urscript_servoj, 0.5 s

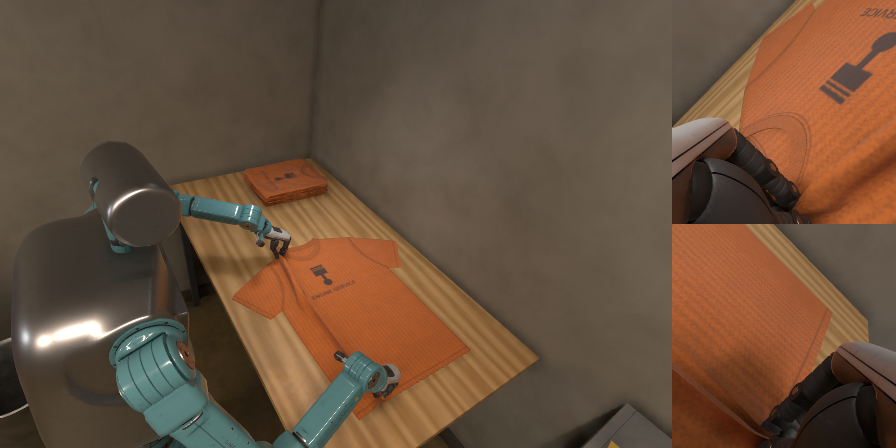R joints 28 28 -13 96 23 -73 15, 555 -306 827, 0 0 -100, 100 0 0, 0, tips 15 34 125, 21 49 125, 5 50 125. L joints 49 53 -57 97 37 -56 45, 554 312 828, 0 0 -100, -100 0 0, 0, tips 16 -35 125, 22 -50 126, 2 -50 126. Torso joints 301. Base. Camera 75 -666 1788, 48 65 -59, 84 -53 10
servoj([0.4803, 0.4958, -0.2325, 1.6807, 0.4038, -1.2724, 0.2681]) # right
rq_move(254) # right
set_thumb([0.015, 0.034, 0.125]) # right
set_index([0.021, 0.049, 0.125]) # right
set_middle([0.005, 0.050, 0.125]) # right
servoj([0.8528, 0.9332, -0.9898, 1.6850, 0.6455, -0.9776, 0.7858]) # left
rq_move(255) # left
set_thumb([0.016, -0.035, 0.125]) # left
set_index([0.022, -0.050, 0.126]) # left
set_middle([0.002, -0.050, 0.126]) # left
set_torso([0.301])
set_base([0.000, 0.000, 0.0000])

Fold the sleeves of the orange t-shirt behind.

servoj([0.5659, 0.5084, -0.2248, 1.7055, 0.4395, -1.3774, 0.2659]) # right
set_thumb([0.020, 0.073, 0.105]) # right
set_index([0.018, 0.023, 0.110]) # right
set_middle([0.005, 0.039, 0.119]) # right
servoj([0.9311, 0.9438, -0.9614, 1.7083, 0.7282, -1.0719, 0.7340]) # left
set_thumb([0.020, -0.076, 0.105]) # left
set_index([0.018, -0.024, 0.111]) # left
set_middle([0.006, -0.037, 0.118]) # left
